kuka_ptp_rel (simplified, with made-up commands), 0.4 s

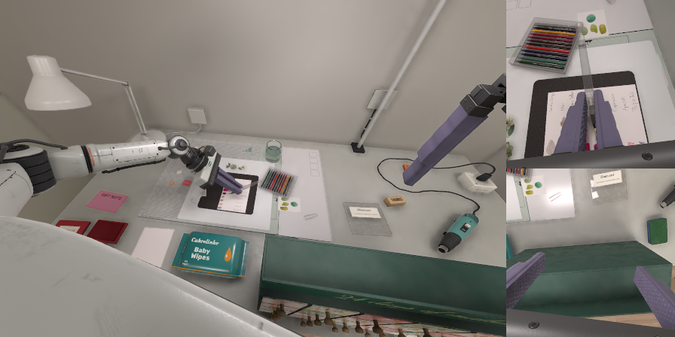R joints 123 47 -95 108 -63 101 -117, 390 -201 399, 0 0 -100, 0 -100 0, 128. L joints 51 59 -77 85 -65 45 -72, 491 220 49, 18 -64 -74, -96 -27 -1, 11. Torso joints 396. Base. Head 21 49. Camera 143 28 612, 62 24 -75, 36 -93 0

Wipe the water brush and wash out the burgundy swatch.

L: PTP_REL {A1 0.90, A2 -1.90, A3 -0.84, A4 0.61, A5 -2.31, A6 -1.10, A7 3.33}
L: GRIP(8.8)
